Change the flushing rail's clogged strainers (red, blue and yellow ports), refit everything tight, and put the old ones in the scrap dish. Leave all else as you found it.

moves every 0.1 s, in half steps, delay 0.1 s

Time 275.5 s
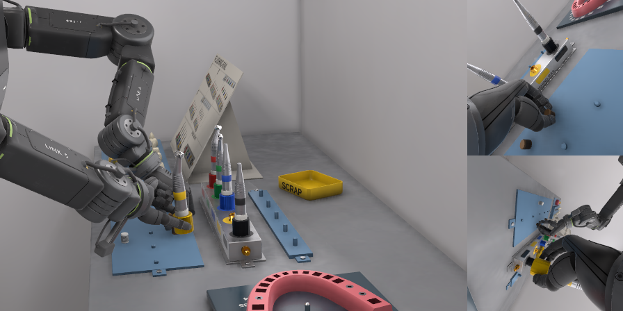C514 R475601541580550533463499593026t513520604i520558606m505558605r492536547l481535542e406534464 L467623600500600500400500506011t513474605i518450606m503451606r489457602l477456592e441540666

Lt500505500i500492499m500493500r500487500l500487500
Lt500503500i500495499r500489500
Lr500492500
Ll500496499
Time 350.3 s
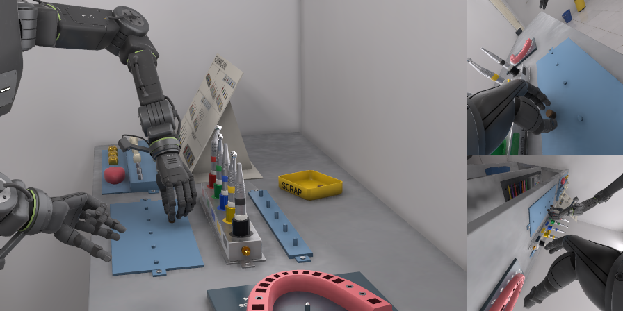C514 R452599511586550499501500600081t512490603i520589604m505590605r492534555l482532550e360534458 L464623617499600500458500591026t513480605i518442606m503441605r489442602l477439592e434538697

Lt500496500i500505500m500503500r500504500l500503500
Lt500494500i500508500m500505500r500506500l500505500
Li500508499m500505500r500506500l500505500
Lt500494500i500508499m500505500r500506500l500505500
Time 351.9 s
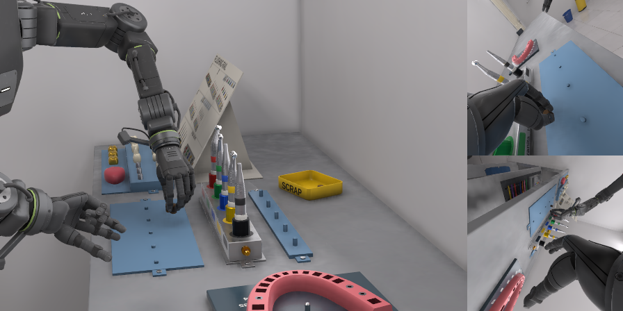C514 R452599511586550499501500600081t512490603i520589604m505590605r492534555l482532550e360534458 L464617618500600500457500590005t512471604i518455606m503450605r489459603l477457592e432535699

L516370532500466500500t501491498i499505498
L521362537500460500500
L523362541500458500500
L530370544500454500500t501491497
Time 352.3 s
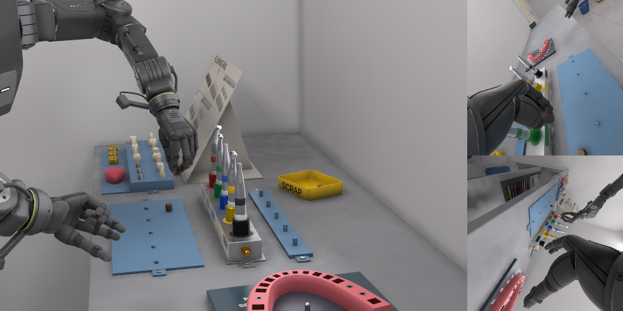C514 R452599511586550499501500600081t512490603i520589604m505590605r492534555l482532550e360534458 L467597622500600500442500582005t512470605i518455606m503450605r489459603l477457592e423529705

L540382546500452500500
L555410549500450500500
L568436551500450500500
L580466553500448500500e516484489
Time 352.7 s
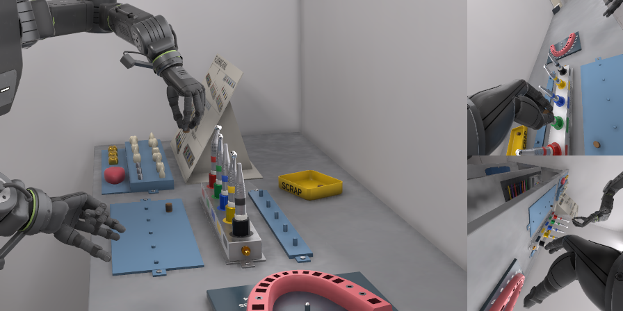C514 R452599511586550499501500600081t512490603i520589604m505590605r492534555l482532550e360535458 L473577629500600500423500564005t512470604i518455606m503450605r489459603l477457592e417526708

L588484554502448500500
L592494553502448500500
L592498553502448500500
L592500553500448498500
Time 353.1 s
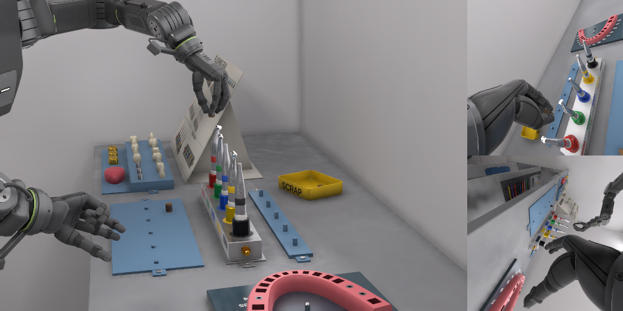C514 R452599511586550499501500600081t512490603i520589604m505590605r492534555l482532550e360535458 L487573638499600500408499539005t512470604i518455606m503450605r489459603l477457592e420524707

L593502555502448498500
L597506555502448498500
L601514556502450498500e555488464
L605536557502454498500
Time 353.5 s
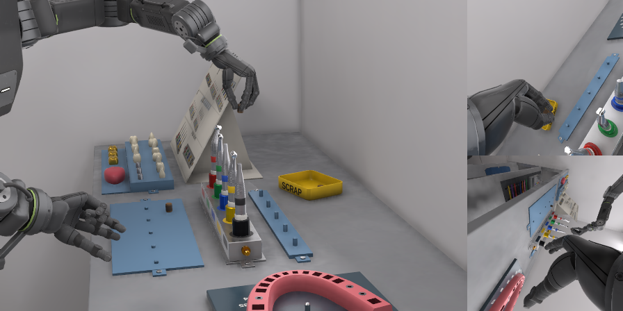C514 R452599511586550499501500600081t512490603i520589604m505590605r492534555l482532550e360535458 L503573646499600499401499511005t512470604i518455606m503450605r489459603l477457592e426522703

L605558557502460498500
L601584554502470498500
L591602547502482498500
L582614543
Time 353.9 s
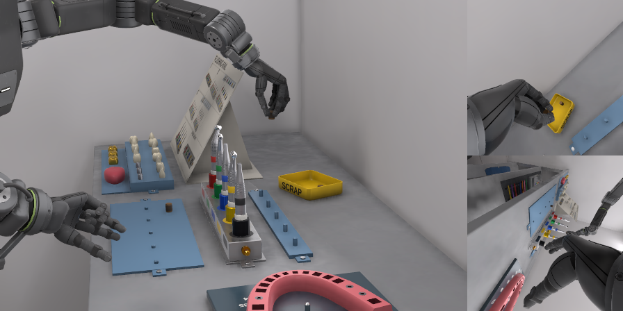C514 R452599511586550499501500600081t512490603i520589604m505590605r492534555l482532550e360534458 L520581655499600499401499487005t512470604i518455606m503450605r489459603l477457592e436522696

L577620537
L571620537e556554434
L567614533502500498500
L553596527
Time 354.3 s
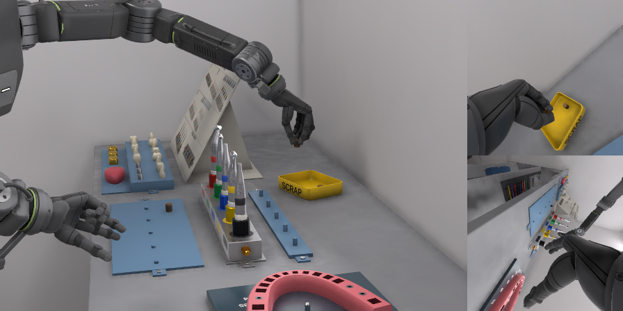C514 R452598511586550499501500600081t512490603i520589604m505590605r492534555l482532550e360534458 L534599661499600499401499483005t512470604i518455606m503450605r489459603l477457592e445530687

L540572520
L522544512
hold
hold
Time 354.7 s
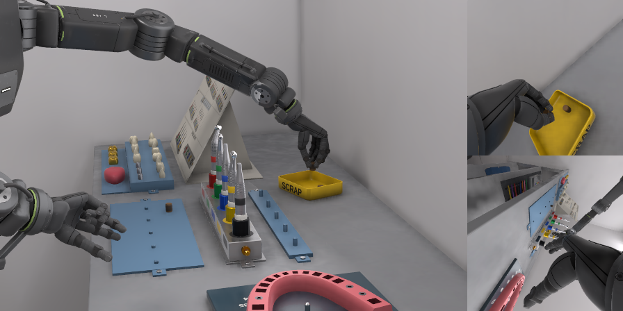C514 R452599511586550499501500600081t512490603i520589604m505590605r492534555l482532550e360534458 L542612665499600500401499483005t512470604i518455606m503450605r489459603l477457592e451538677

L498502500t500492497m501505498
hold
hold
hold
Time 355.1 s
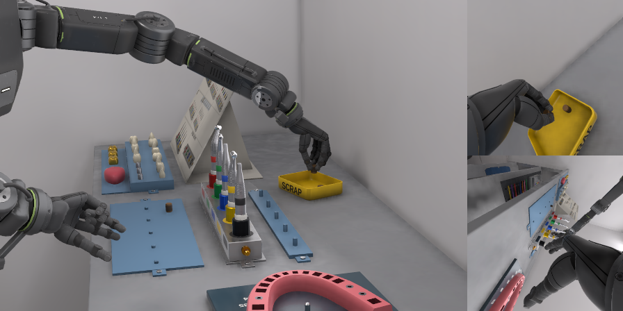C514 R452598511586550499501500600081t512490603i520589604m505590605r492534555l482532550e360534458 L542614665500600500401500483005t512470604i518455606m503450605r489459603l477457592e451539676

L498516500
L498532500
L498542500
L498542500
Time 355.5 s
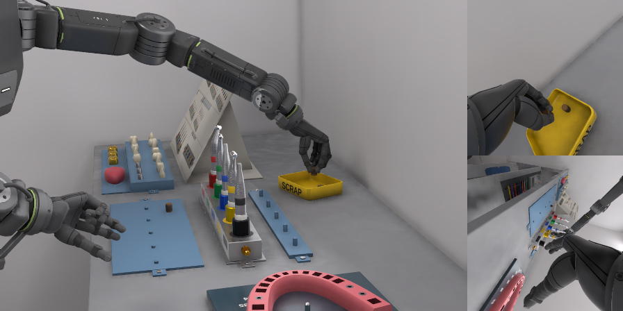C514 R452598511586550499501500600081t512490603i520589604m505590605r492534555l482532550e360534458 L542616665500600500401500483005t512471604i518455606m503450605r489459603l477457592e452540675

L496538501
L496534499t501493498i500504499m500504498
L496522501t500498500i500501500m500501500
Lt500501500i500499500m500499500r500499500l500499500
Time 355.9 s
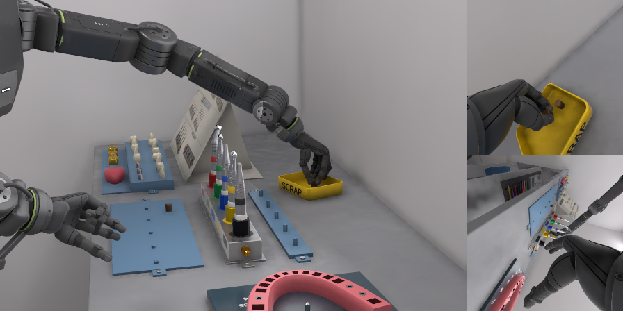C514 R452599511586550499501500600081t512490603i520589604m505590605r492534555l482532550e360534458 L542622665500600500401500484005t512471604i518455606m503450605r489459603l477457592e452545672

Lt500501500i500499500m500498500r500498500l500498500
Lt500502500i500498500m500498500r500497500l500497500
Lt500502500i500497500m500497500r500497500l500497500
Lt500505500i500492500m500495500r500493500l500493500
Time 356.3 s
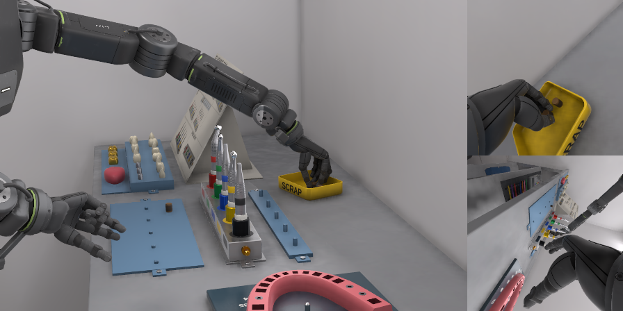C514 R452599511586550499501500600081t512490603i520589604m505590605r492534555l482532550e360534458 L542624665500600500401500483009t512473604i518454606m503448605r489457603l477456592e452546672

Lt501506500i500489500m500494500r500488500l500490500
Lm500496500r500490500l500487500
Lr500491500l500491500
hold
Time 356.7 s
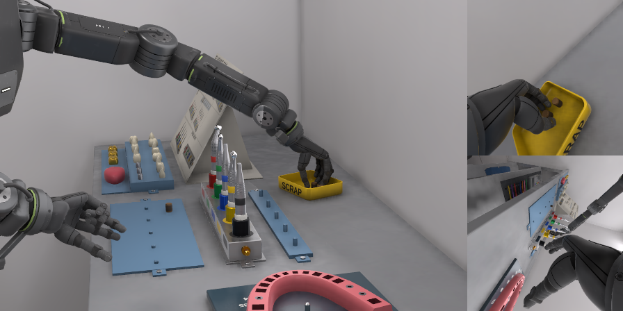C514 R452599511586550499501500600081t512490603i520589604m505590605r492534555l482532550e360534458 L542624665500600500401500483022t512478605i518444606m503442605r489447603l477446592e452546672

Ll500498500
hold
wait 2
L496474499
L496448499
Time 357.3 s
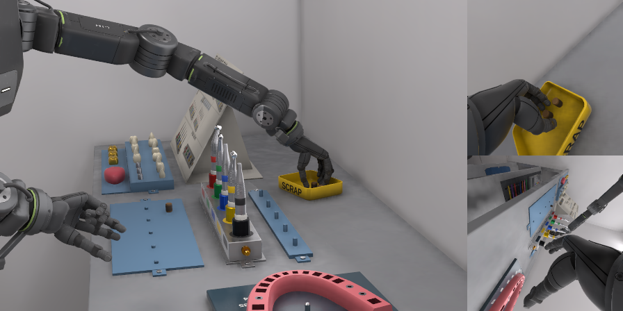C514 R452599511586550499501500600081t512490603i520589604m505590605r492534555l482532550e360534458 L542624665500600500401500483025t512479605i518442606m503442605r489442603l476440592e452546672

L487420496e491440540
L475406494
L455394487
L438386482
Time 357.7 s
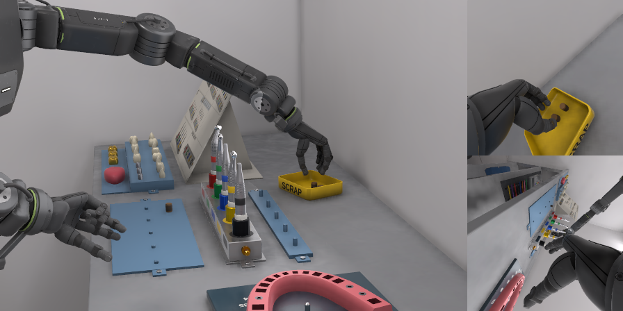C514 R452599511586550499501500600081t512490603i520589604m505590605r492534555l482532550e360534458 L541614665500600500401500483025t512479605i518442606m503442605r489442603l476440592e451538677

L425378478
L419376475
L414376474498504502500
L410382471498508502500
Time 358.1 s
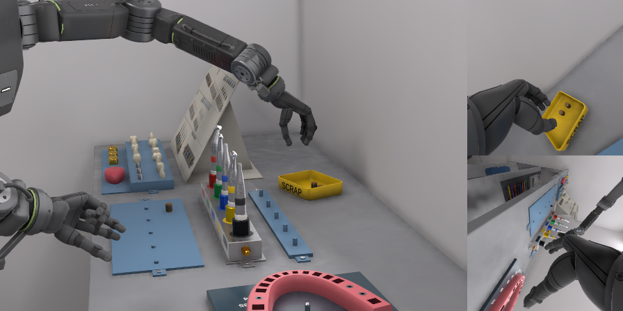C514 R452599511586550499501500600081t512490603i520589604m505590605r492534555l482532550e360534458 L531595662501600500401501483025t512479605i518442606m503442605r489442603l476440592e442528690

L399396467500518502500e432470554
L390412462500530502500e426476553
L384440461500540502500
L386462461498546502500
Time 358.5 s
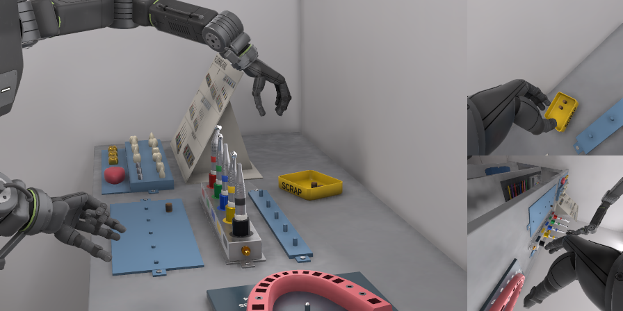C514 R452599511586550499501500600081t512490603i520589604m505590605r492534555l482532550e360534458 L516578657501600500400501491025t512479605i518442606m503442605r489442603l476440592e431522700

L390484462498550502500
L396494463498552502500
L399498465500554502500
L401498464500554502500
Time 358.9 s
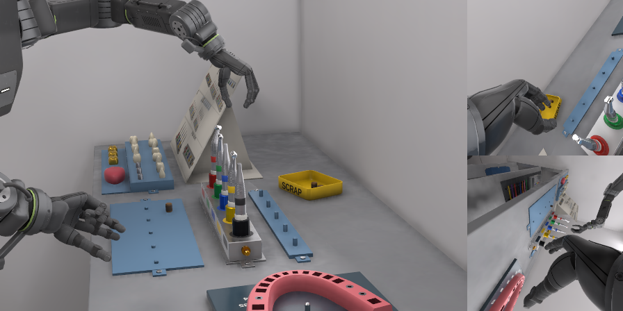C514 R452599511586550499501500600081t512490603i520589604m505590605r492534555l482532550e360535458 L498573651501600500401501517025t512479605i518442606m503442605r489442603l476440592e419524707

L399500465500554502500
L401502464498552502500t500502500i499498500m500498500r500498500l500498500
L405514466498552500500t500503500i499497500r500497500l500497500
L413532466498552500500m500498500
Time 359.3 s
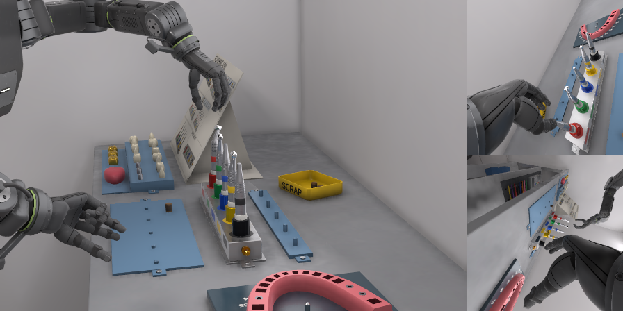C514 R452599511586550499501500600081t512490603i520589604m505590605r492534555l482532550e360535458 L482573645500600500411500545025t512480605i518442606m503442605r489442603l476440592e410527711

L426562468500554502500
L438590468500552502500
L451616472500550502500
L461630474498548500500
